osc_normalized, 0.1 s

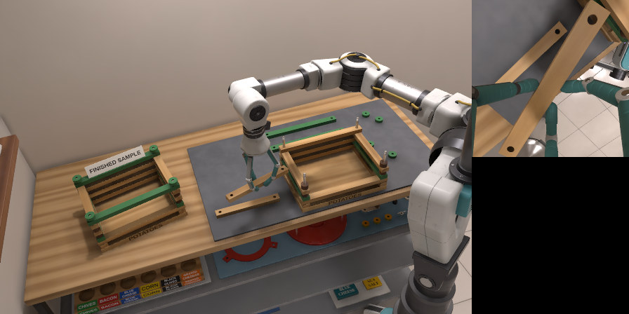R 532 100 154, 0 1 -100, -97 26 0, 28, tips 0 -23 200, 16 11 199, -15 10 199. Base. Camera -151 800 1144, 55 -50 -66, -74 -67 -11

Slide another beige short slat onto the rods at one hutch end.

[-0.010, -0.082, 0.040, -0.003, 0.001, 0.152, 0.85, 0.000, 0.000, 0.000, 0.000, 0.000, 0.000, 0.000, 0.000, 0.000, 0.000, 0.000, 0.000]
